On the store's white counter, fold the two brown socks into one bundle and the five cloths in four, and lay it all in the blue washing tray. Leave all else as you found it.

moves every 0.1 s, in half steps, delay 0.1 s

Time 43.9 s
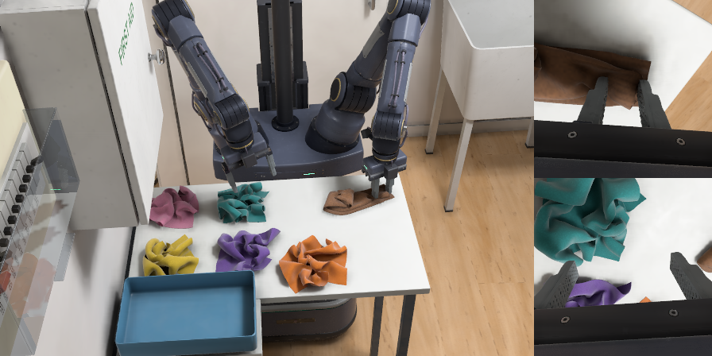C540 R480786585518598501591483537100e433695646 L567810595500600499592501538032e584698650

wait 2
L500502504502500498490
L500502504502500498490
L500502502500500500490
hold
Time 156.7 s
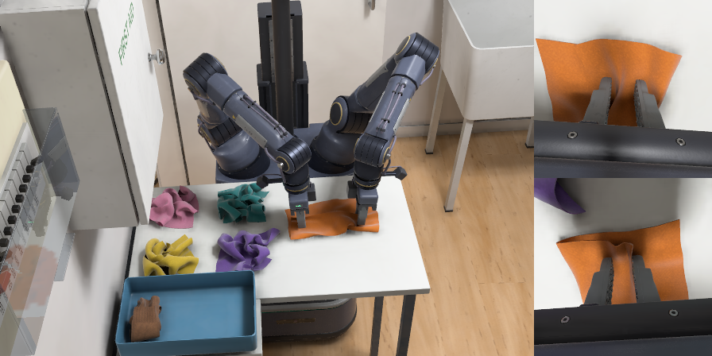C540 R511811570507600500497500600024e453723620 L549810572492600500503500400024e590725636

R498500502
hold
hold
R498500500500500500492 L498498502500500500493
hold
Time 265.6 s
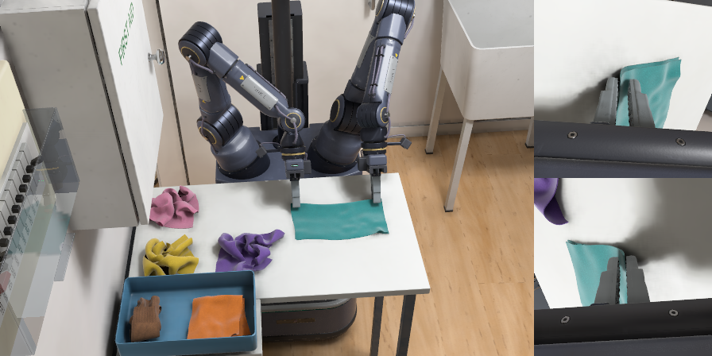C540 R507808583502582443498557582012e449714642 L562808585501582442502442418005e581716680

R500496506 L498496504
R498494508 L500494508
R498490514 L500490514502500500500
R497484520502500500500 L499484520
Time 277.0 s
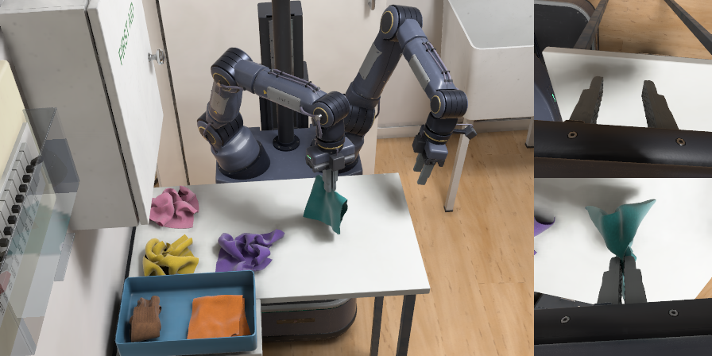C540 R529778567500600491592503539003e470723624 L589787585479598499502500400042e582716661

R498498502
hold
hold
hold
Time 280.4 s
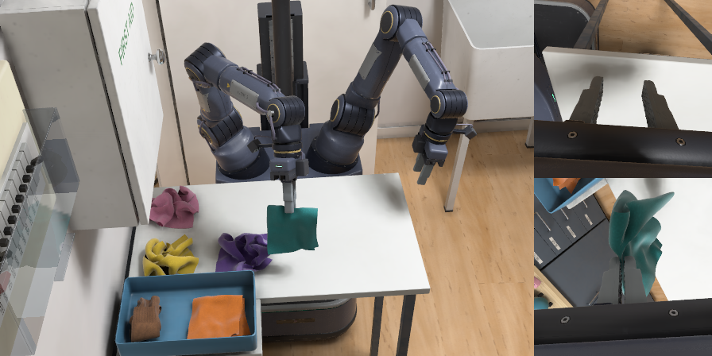C540 R502766534501585447534550580003e452720626 L588787585479598499502499400042e582716661

R467494459482482513500
R473494467486486512500
R483496481492492508500
R494498496496496502500
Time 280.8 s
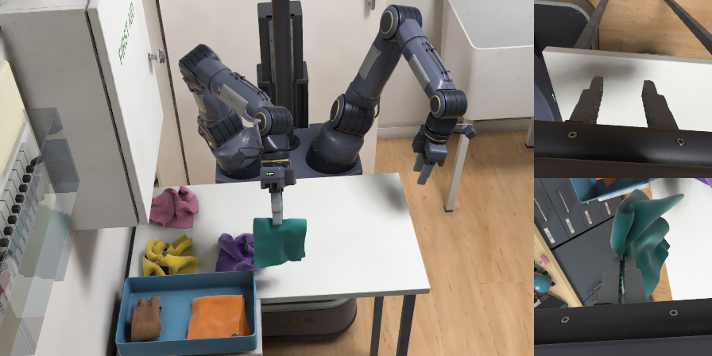C540 R495765524501577436517562576003e449720625 L588787585479598499502499400042e582716661

R498498502
hold
hold
hold
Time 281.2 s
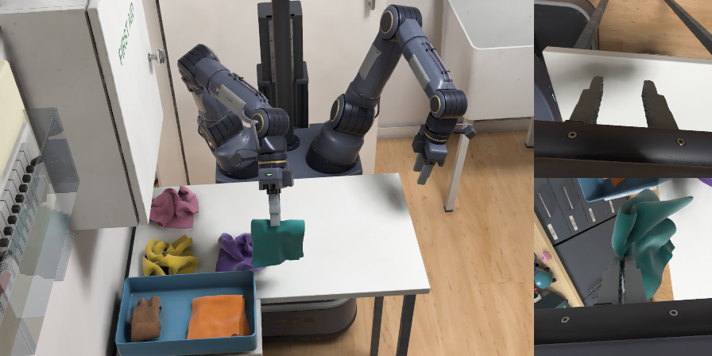C540 R495764523502576435515564575003e449720626 L588787585479598499502499400042e582716661

hold
hold
hold
hold
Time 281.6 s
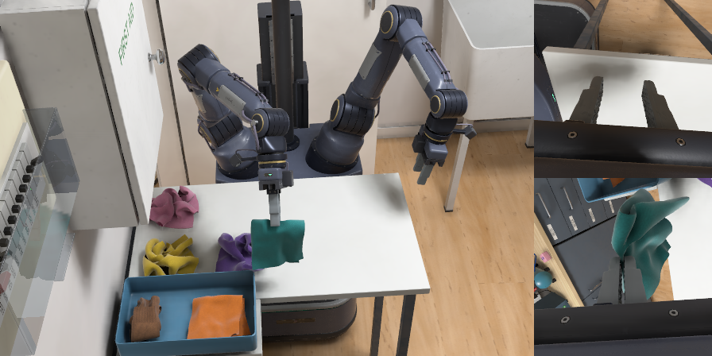C540 R495764523502576435516564575003e449720626 L588787585479598499502499400042e582716661

hold
hold
hold
hold
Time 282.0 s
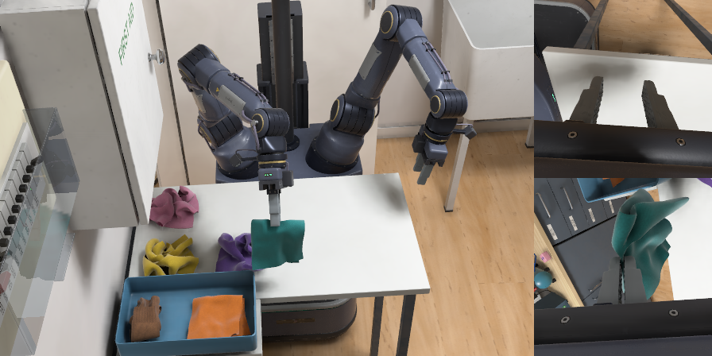C540 R495764523502576435516564575003e449720626 L588787585479598499502500400042e582716661

hold
hold
hold
hold
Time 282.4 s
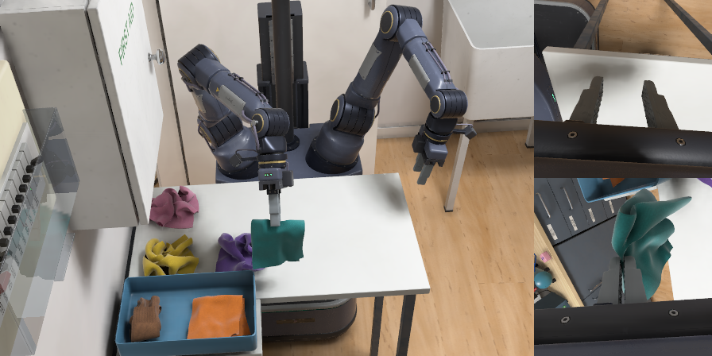C540 R495764523502576435516564575003e449720626 L588787585479598499502500400042e582716661

hold
hold
hold
R520504505506496504500
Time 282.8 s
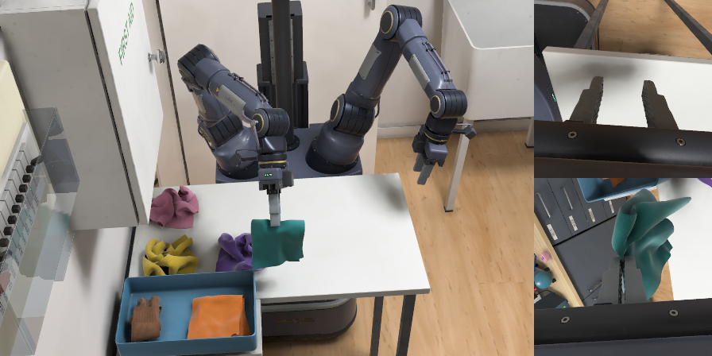C540 R495764523502576435516564575003e449720626 L588787585479598499502499400042e582716661

R542512507512492506500
R556516508516490509500
R558518510516488509500
R556520510516488509500
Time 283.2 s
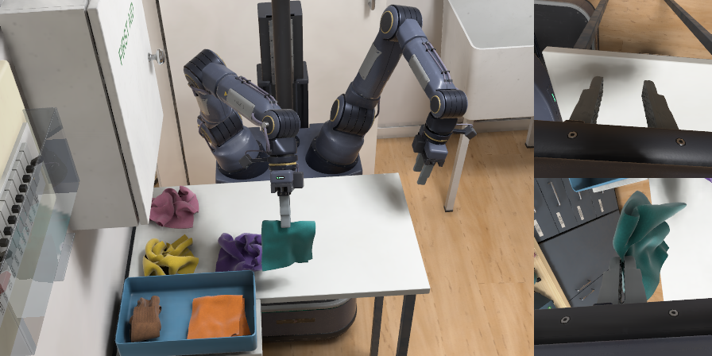C540 R502767524501581441509558581003e454723621 L588787585479598499502499400042e582716661

R550520512514490506500
R540524511512494504500
R528528511510496502500
R524534515510496500500
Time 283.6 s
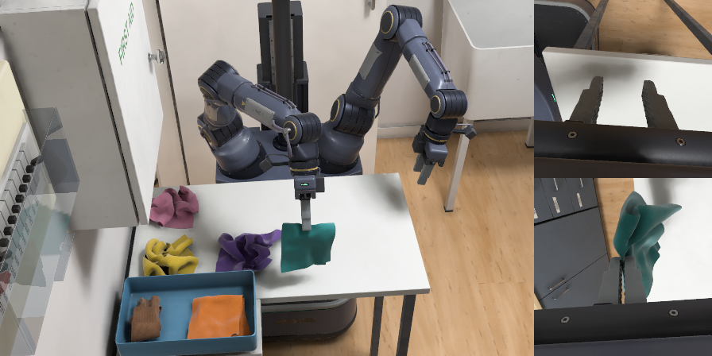C540 R513772526501587450501550587003e462727615 L588787585479598499502499400042e582716661

R521536517508496500500
R519534517508496500500
R517528519506498500500
R519522521504500500500
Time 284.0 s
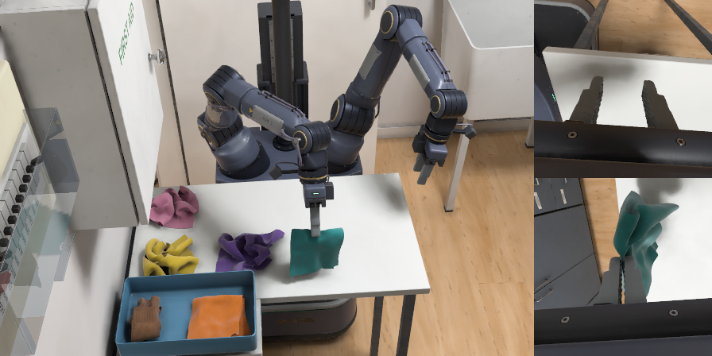C540 R518779529501590456498544590003e465729613 L588787585479598499502499400042e582716661

R521516521504500500500
R521514523504500500500
R521512525504498500500
R521510527
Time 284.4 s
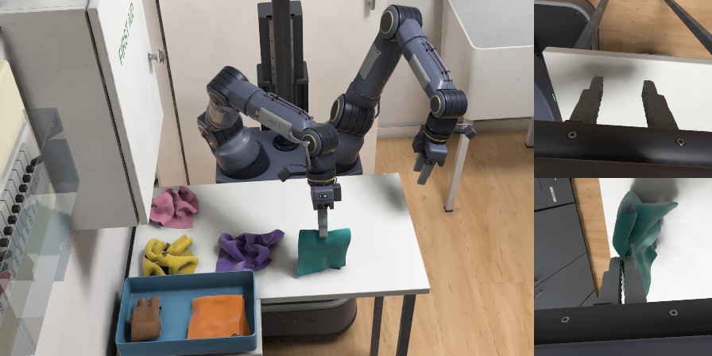C540 R523784533501591459498541591003e467730613 L588787585479598499502500400042e582716661

R521510527502500500500
R519512527
R519514529502500500500
R519514531
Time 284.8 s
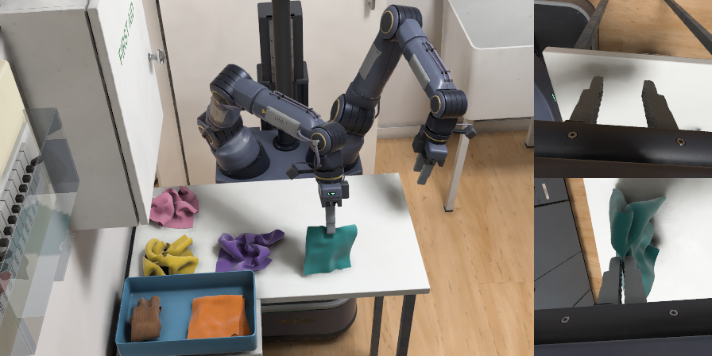C540 R528786538501592460498540592003e469729615 L588787585479598499502500400042e582716661

R517516531
R519518533
R519518533
R517520535
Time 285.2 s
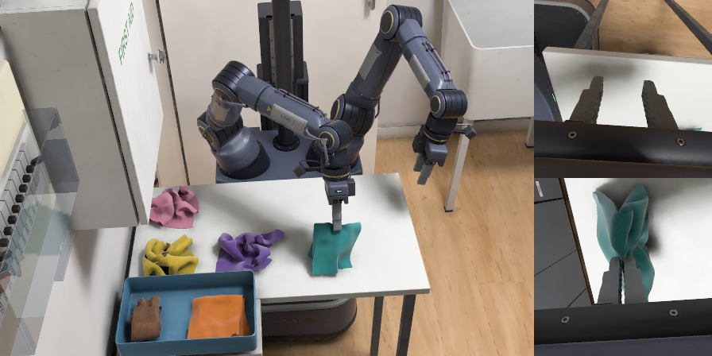C540 R532790544501592461498539592003e471728617 L588787585479598499502500400042e582716661

R515520535498500500500
R513518536
R511520536498500500500
R511522538498500500500
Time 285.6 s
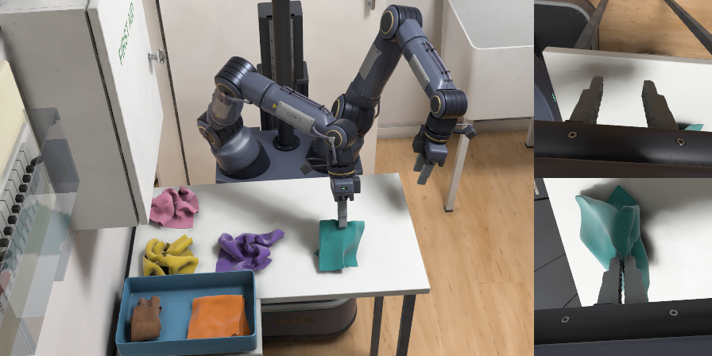C540 R536795551501591460498540591003e472726620 L588787585479598499502500400042e582716661

R509522540496500500500
R507522542494498500500
R505522542494498500500
R505520540494500500500
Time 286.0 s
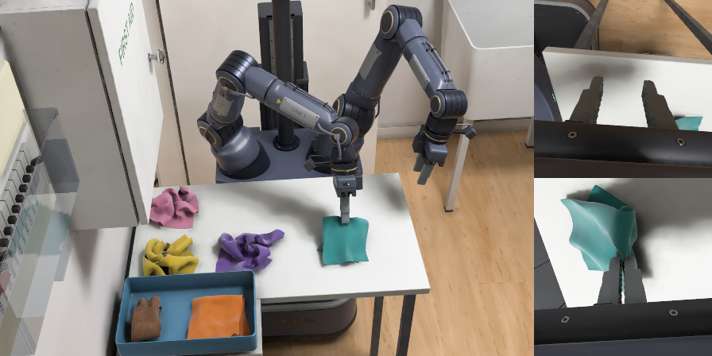C540 R538800560501590457498543590003e473724624 L588787585479598499502500400042e582716661

R503520538494500500500
R499518536494500500500
R497514536492500500500
R497510532492500500500
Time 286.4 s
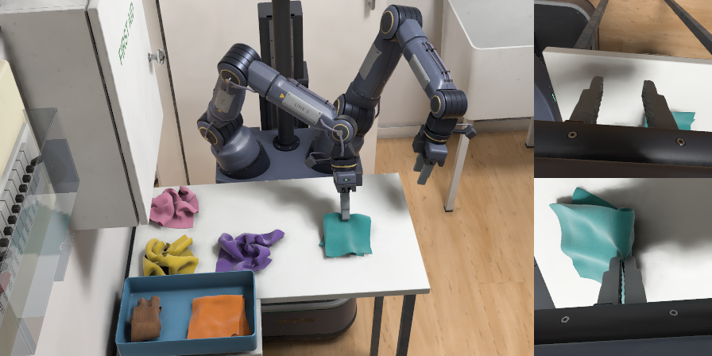C540 R539805568501588453498547588003e474722628 L588787585479598499502500400042e582716661

R497510532494500500500
R497510528494500500500
R497508522
R500504514498500500500
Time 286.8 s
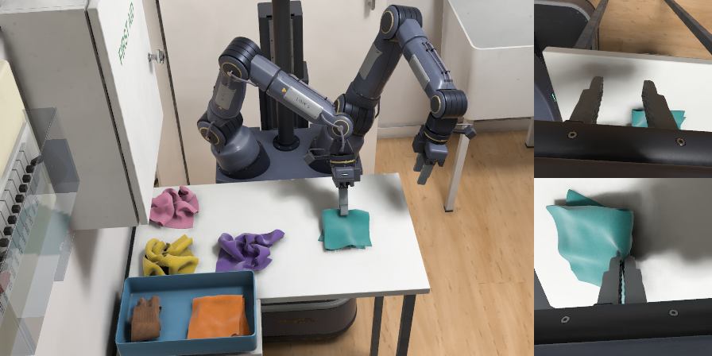C540 R539807574501585448498552585003e475720633 L588787585479598499502500400042e582716661

hold
hold
hold
R498498502498500500510
R498498502498500500504
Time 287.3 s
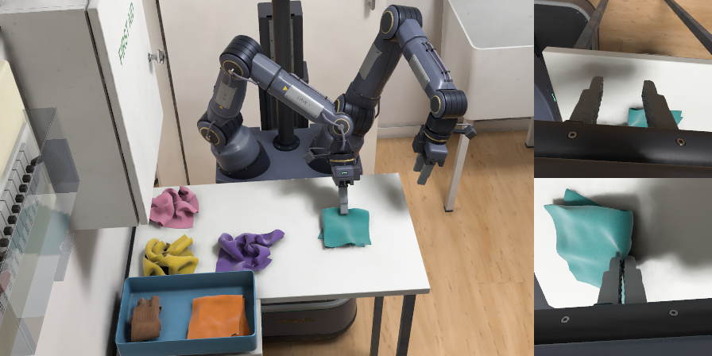C540 R539808575501585447498553585003e475720633 L588787585479598499502500400042e582716661

R498498504500500500508
hold
R498496504500500500511
R498496504
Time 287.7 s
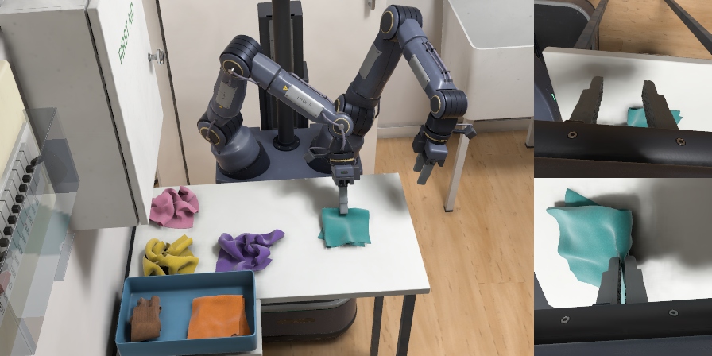C540 R539808576501585447498553585004e475720634 L588787585479598499502500400042e582716661

R498494508
R498490512
R499484518502500500500
R497478524504500500500
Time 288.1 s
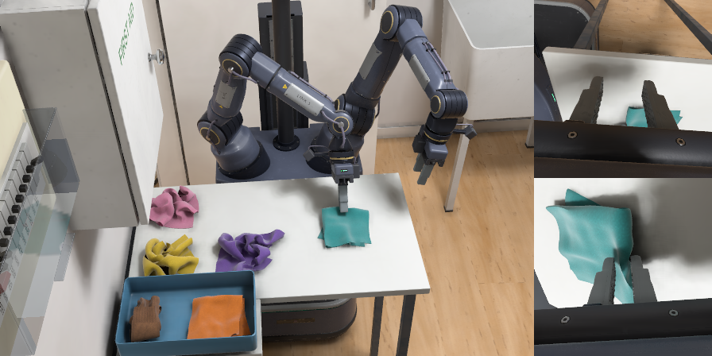C540 R539807577501585447498553585016e475719635 L588787585479598499502500400042e582716661

R497474524504500500506
R497476522504500500500
R497482516
hold
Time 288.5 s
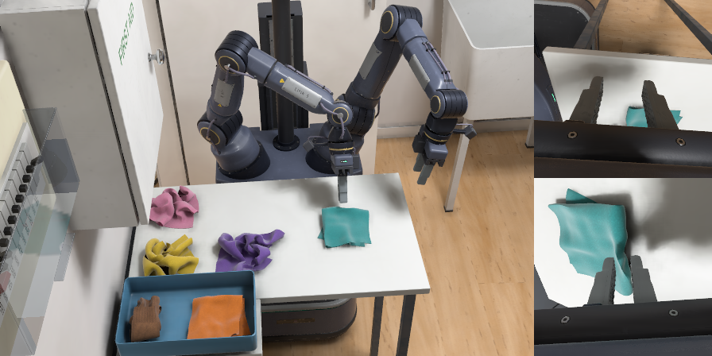C540 R539802581501586449498551586017e472718637 L588787585479598499502499400042e582716661

hold
hold
hold
hold
R486492498510498496504 L480502491500500498500
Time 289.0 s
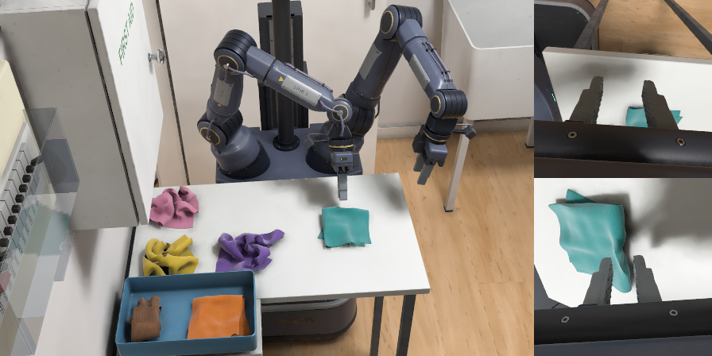C540 R539801582501586450498550586022e472718637 L588787585479598499502500400042e582716661

R472486495522498495508 L459506481500500496500
R460482491528498493500 L445510472500500494500
R460482491530498493512 L443510472500498494500
R464484491530498491500 L439510476
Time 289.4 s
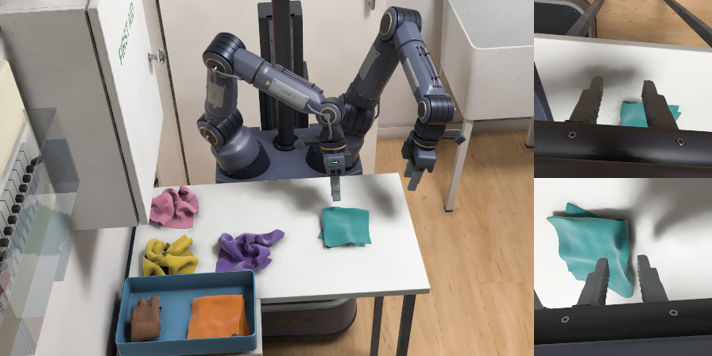C540 R533799580505593464499536593034e465717634 L580789581482598499503500400042e582716658

R472488493528498491500 L441510484500500496500
R480492493524498493500 L444512492
R486498494520498495500 L448512498
R492500496516498497500 L448512500
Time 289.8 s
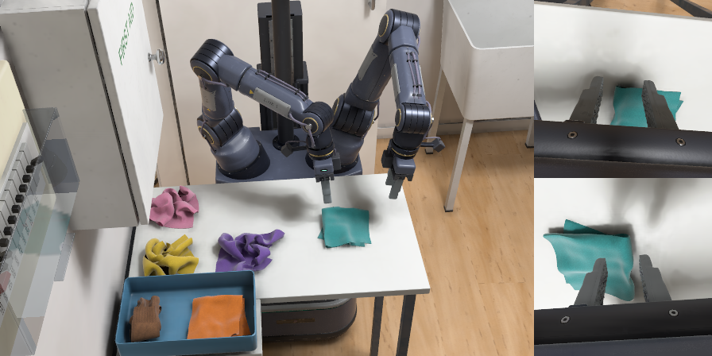C540 R528796578511598483499517599034e457719629 L568792577484599500503500400042e580716654

R492498494514498494500 L448512500
R492498496514500494500 L450514500
R494500496514500496508 L456512501
R496500498512498496500 L460510503
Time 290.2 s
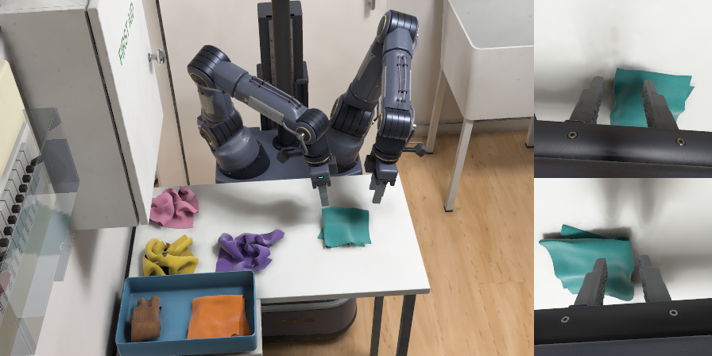C540 R526796577514599494498506600034e455721625 L558795577484599499503500400042e579716652

R496500498508500496500 L468508501
R496498500504500498500 L480504501
R498498500502500500500
hold
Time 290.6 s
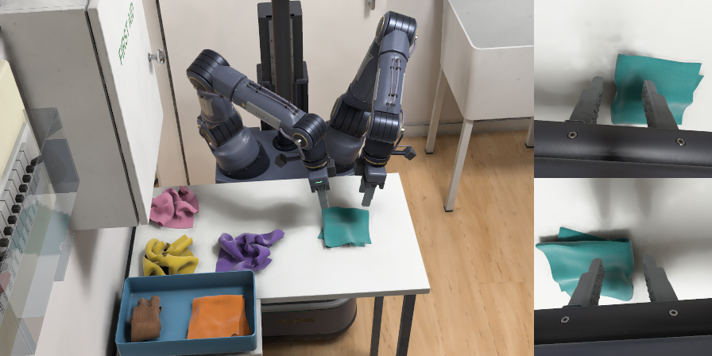C540 R526797576516599500498500600042e455722622 L552797577484599499503500400042e578716651

hold
hold
hold
R500502504492500502500 L500504502
R500506506482502501500 L498508500
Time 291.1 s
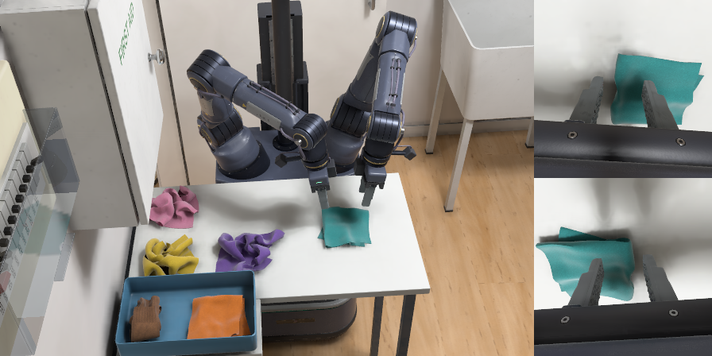C540 R526797576516599499498501600042e455722622 L552797577484599499503500400042e578716651

R500508506474502501500 L498512500500500498500
R502510506470502503500 L498514500
R502510506470502503500 L498516500500500498500
R502510506468504503500 L498516500
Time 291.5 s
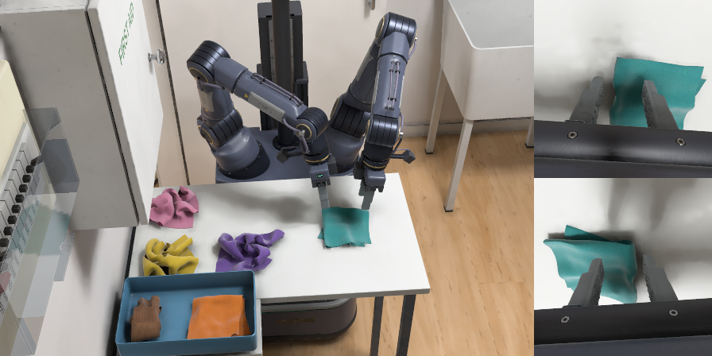C540 R526799577514597480499520598042e455719628 L552800577485599500503500400042e577716649

R502510506470502503500 L496516500500500498500
R504510508472502503500 L498516502500500498494
R502512506474502503500 L498516502498500498500
R500510504480502503500 L498514502498500496500
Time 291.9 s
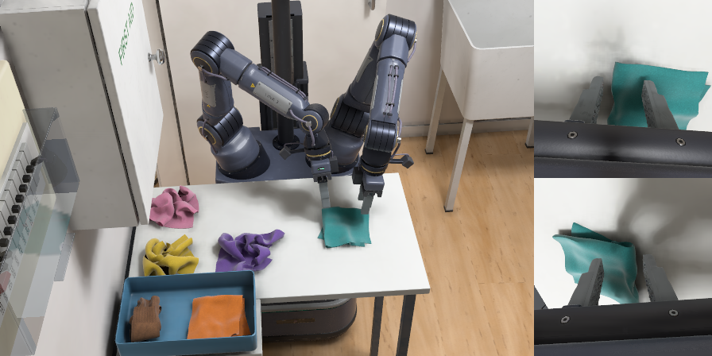C540 R527802578511591460500541591042e457716634 L552804576486599500503500400040e577716647

R498510502484502503500 L498514500
R498510500486502504500 L498514500500500498500
R500510498490502504500 L500514502500500498500
R500510498492500504500 L500514502500500496500
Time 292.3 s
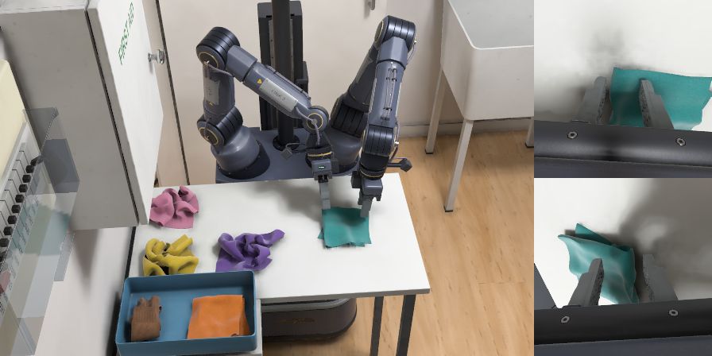C540 R527804578508586449500551586042e461715638 L552807576488599499503500400036e576717646

R498510496492500504500 L498512502
R498510496492502504500 L498512502500500498500
R498508496492502502500 L500510502500500498500
R498506498494500502500 L500508502
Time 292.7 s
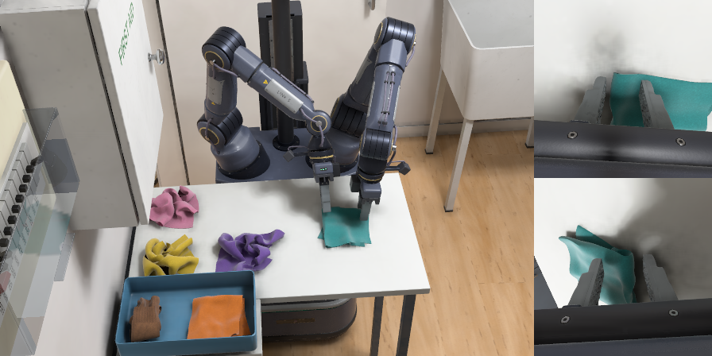C540 R527806577505583444499556583042e464716638 L552810576490600500503500400036e576717645

R498504500 L498504502
hold
hold
R500500500500502500496 L498502500500500498497
R500500500500502500491 L498502500500500498493
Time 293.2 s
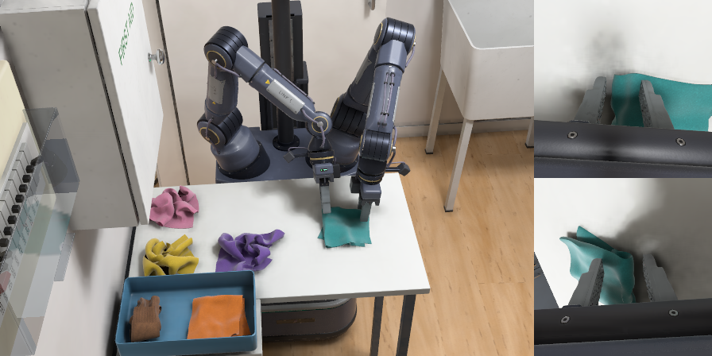C540 R527807576505582443499558582042e466716638 L552811576491600499503500400036e576717644

L500500500
R502502502500500498486 L500500500500500500489
R502502502
R500502502500500500496 L498502502502500500494
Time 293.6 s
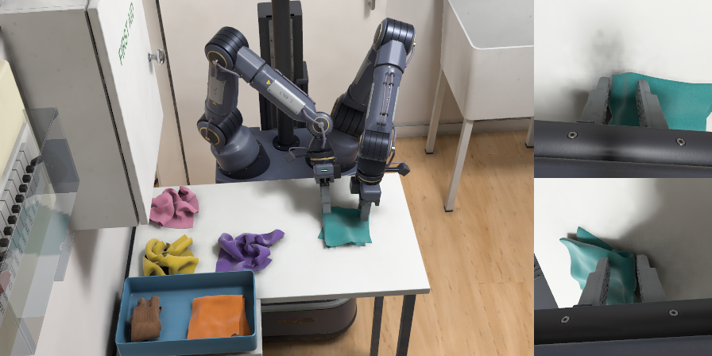C540 R528807576505582443499557582028e466716638 L552811575491600499503499400025e575717644

L498502500
R500502502498500500493 L500500500500500500497
L500502500
R500502502500498500497 L500502500500500500496
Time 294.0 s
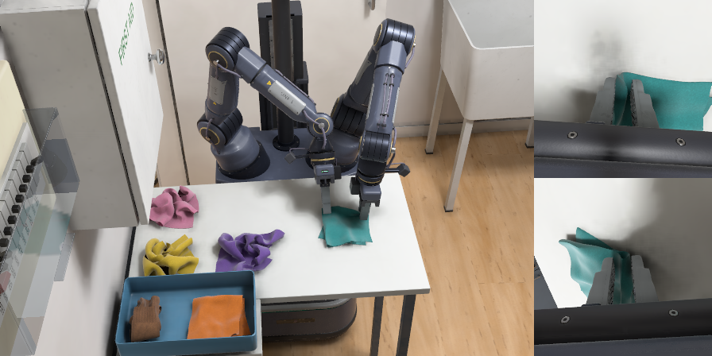C540 R528808576505582442500558582017e467716638 L552811575491600499503500400016e575717643

hold
R498502502500500500495 L498502500500500500497
L498500498
R500502502500500500497 L498502498500500500496
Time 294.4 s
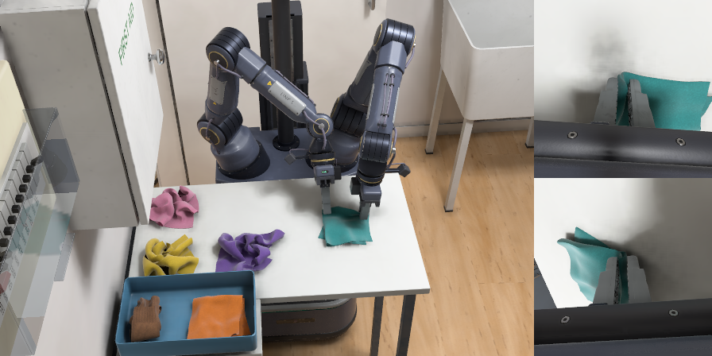C540 R528809576505582442499558582008e467716638 L552811575491600499503499400011e575717643

R500502502 L498502498
R498504502500500500503
L500502500500500500503
hold
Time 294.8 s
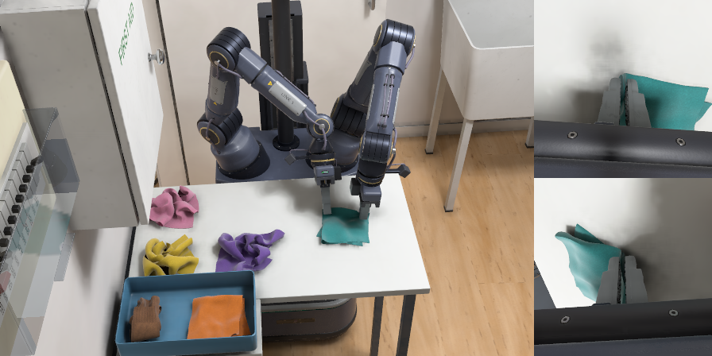C540 R528809576505582442499558582005e467716638 L552811574491600499503500400006e575717642

hold
R498500500500500500495 L498502502500500500495
hold
R500498502
hold
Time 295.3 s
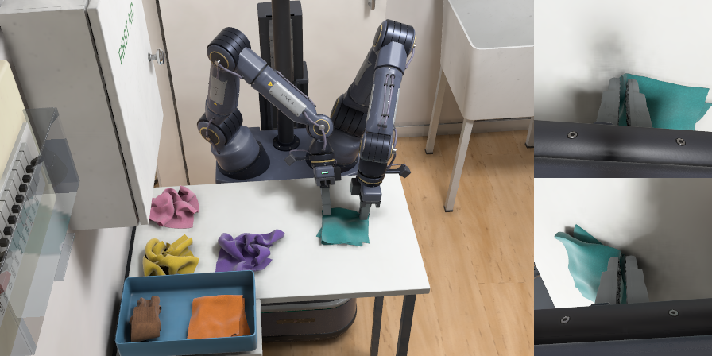C540 R528809576505582442499558582006e467716638 L552811574491600499503500400007e575717642

hold
hold
hold
hold
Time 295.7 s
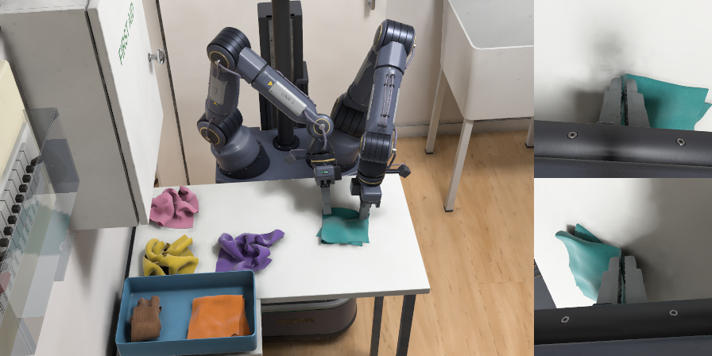C540 R528809576505581442499558581004e467716638 L552811574491600499503500400004e575717642

R498502502
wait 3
R498484496508500498500 L498484498492500500500
R498466490516500499500 L500466494486498502500
R496452486518498499500 L498452492482498501500
R497444482516498499500 L498446490480500501500
